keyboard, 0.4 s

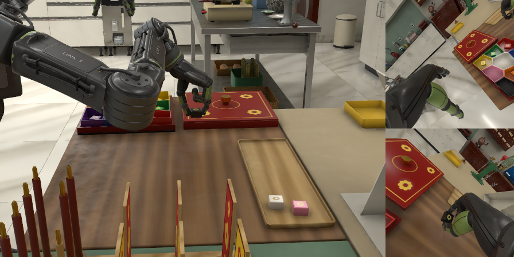R 5 400 1131, 0 100 0, 99 0 16, 13, tips 15 27 124, 15 66 126, 7 43 69, -9 41 61, -21 40 55. L -264 220 1589, 0 100 0, -100 0 4, 96, tips 15 12 123, 21 -106 124, 4 -106 125, -13 -107 122, -28 -104 102. Base. Camera 495, 0 37 93, 100 1 0

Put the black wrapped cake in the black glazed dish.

R> a76 r1 w79 q8 x13 L> w1
